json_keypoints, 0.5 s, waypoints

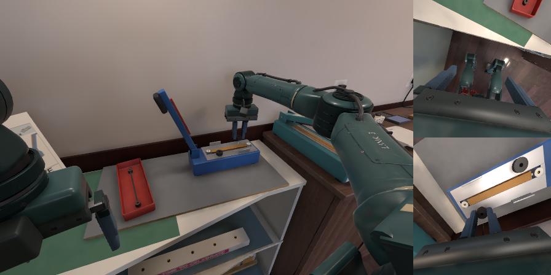R 571 -447 108, 1 0 -100, 39 92 0, 22. L 296 60 202, 0 0 -100, 0 -100 0, 110. Base. Camera 108 -44 451, 75 -42 -51, -49 -87 0
{"right": {"points": [570.0, -446.5, 227.9, 563.2, -466.5, 107.9, 579.6, -427.6, 107.9]}, "left": {"points": [296.4, 60.2, 322.5, 296.4, -4.8, 202.5, 296.4, 125.2, 202.4]}, "base": [0.0, 0.0, 0.000]}

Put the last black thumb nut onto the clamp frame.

{"right": {"points": [569.6, -446.8, 214.8, 563.7, -464.6, 94.8, 578.3, -430.1, 94.8]}, "left": {"points": [296.4, 60.1, 322.4, 296.4, -5.0, 202.4, 296.4, 125.0, 202.3]}, "base": [-0.2, -0.1, 0.000]}
